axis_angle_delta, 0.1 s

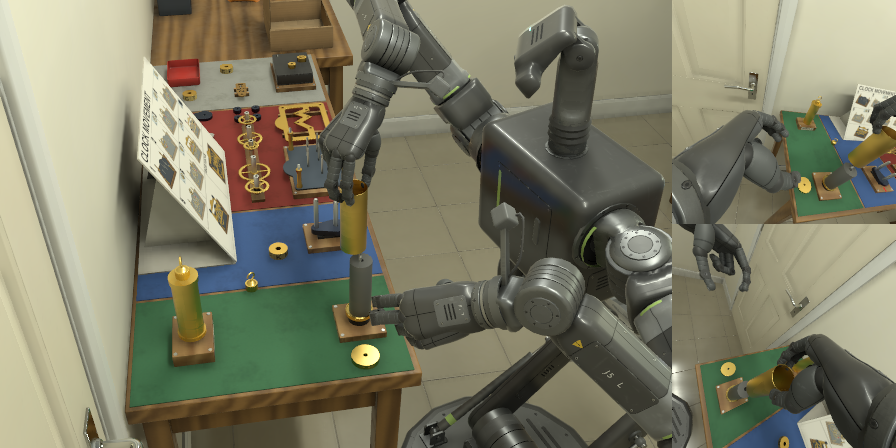R 385 -50 297, 0 0 -100, 87 49 0, 37, tips 15 20 124, 24 71 126, 6 73 125, -10 42 56, -22 42 51. L 413 175 262, -4 -77 -64, -100 5 0, 56, tips 15 -11 124, 23 -82 126, 6 -83 125, -10 -40 66, -21 -39 60. Base. Camera 795 825 969, -31 -73 -61, -92 40 0

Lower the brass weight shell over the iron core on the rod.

right position: -0.9 0.6 -0.3; rotation: 0.28 0.87 0.41 0.2; gripper: 2.3; thumb: 0.1 1.4 -0.3; index: -0.1 -0.8 -0.1; middle: 0.0 -0.8 -0.2; ring: 0.0 0.0 0.0; little: 0.1 -0.1 0.1
left position: 0.0 0.0 0.0; rotation: 0.84 0.50 0.21 0.1; gripper: 5.7; thumb: 0.0 0.0 0.0; index: 0.0 0.0 0.0; middle: 0.0 0.1 0.0; ring: 0.0 0.0 0.0; little: 0.0 0.0 0.0
base: 0.0 0.0 0.0
